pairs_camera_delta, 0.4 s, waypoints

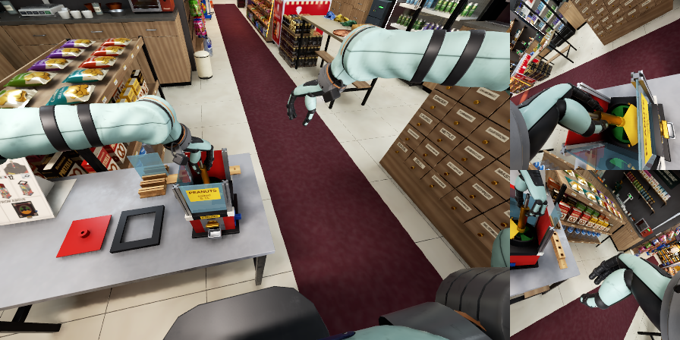R 118 -139 504, -1 66 75, -67 -56 48, 29, tips 12 18 105, 18 60 106, 3 60 105. L -146 -5 526, -11 73 67, -61 48 -63, 13, tips 13 -25 104, 18 -51 106, 3 -50 105. Base. Head -12 45. Camera 671, 1 -66 -75

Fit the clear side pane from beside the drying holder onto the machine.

R: position x=+0 y=+0 z=+0 grip=+1 thumb thumb_x=+0 thumb_y=+0 thumb_z=+0 index index_x=+0 index_y=+1 index_z=+0 middle middle_x=+0 middle_y=+0 middle_z=+0 | L: position x=+0 y=+1 z=-1 rotation rx=-1.0 ry=+35.4 rz=+39.8 grip=-13 thumb thumb_x=+1 thumb_y=-13 thumb_z=-4 index index_x=-1 index_y=+11 index_z=-4 middle middle_x=+1 middle_y=+3 middle_z=-1 | base forward=+0 left=+0 turn_left=+0.0 | head pan=+0.1 tilt=+0.0
